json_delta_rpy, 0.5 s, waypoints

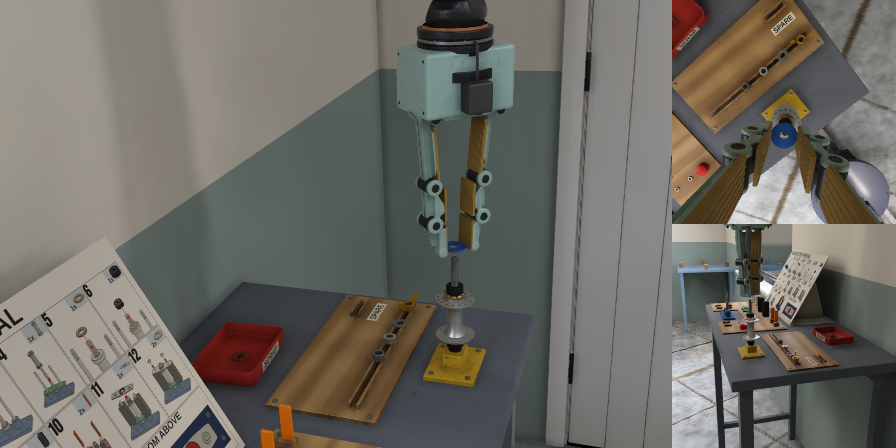R 764 -92 201, 1 1 -100, -73 -68 -1, 32. Camera 548 861 612, 34 -86 -37, -94 -35 -6

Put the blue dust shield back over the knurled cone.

{"arm": {"position": {"x": -1.1, "y": -0.3, "z": -5.9}, "rotation": {"roll": -0.3, "pitch": 0.6, "yaw": 1.3}, "grip": 0.13}}
